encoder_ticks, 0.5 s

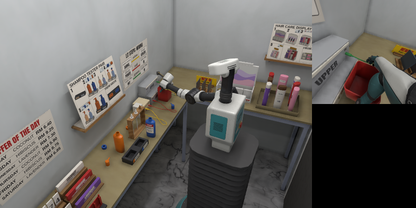R joints 60 17 33 -23 -62 86, 686 -506 110, 41 4 -91, 9 -100 -1, 96, tips 15 -28 114, 21 119 115, 4 120 117, -13 119 114, -28 116 93. Torso joints 366. Base. Camera -293 1160 1264, 45 -69 -57, -85 -52 -4
2731,2241,2425,1791,1341,3030,96,15,-28,114,21,119,115,4,120,117,-13,119,114,-28,116,93,366,0,0,2048

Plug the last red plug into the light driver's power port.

2729,2240,2424,1790,1344,3033,96,14,-24,116,21,117,117,4,118,119,-13,119,114,-28,116,93,366,0,0,2048
